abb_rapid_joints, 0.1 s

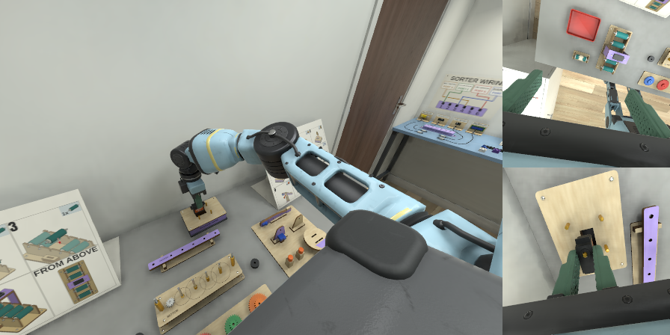R joints 107 14 -118 50 111 -72 -55, 616 -178 87, -1 0 -100, -100 5 1, 19. L joints 5 128 25 102 130 -93 24, 373 400 418, 0 0 -100, 0 -100 0, 110. Torso joints 493. Base. Head -37 35. Camera 116 -53 579, 66 -49 -57, -60 -80 0
T_ROB_R: MoveAbsJ [106.5,14.4,-118.2,50.4,111.1,-71.9,-55.3], vmax, fine, tool0;
T_ROB_R: g_MoveTo 18.8;
T_ROB_L: MoveAbsJ [4.6,128.4,24.5,101.6,129.7,-93.0,24.2], vmax, fine, tool0;
T_ROB_L: g_MoveTo 110.0;
Set_torso [493.5];
Set_base [0.0,0.0,0.0];
Set_head [-36.7,34.9];

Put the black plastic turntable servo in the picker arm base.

T_ROB_R: MoveAbsJ [106.9,15.8,-118.5,53.3,110.3,-70.3,-53.9], vmax, fine, tool0;
T_ROB_R: g_MoveTo 0.0;
Set_base [0.0,-0.1,0.0];
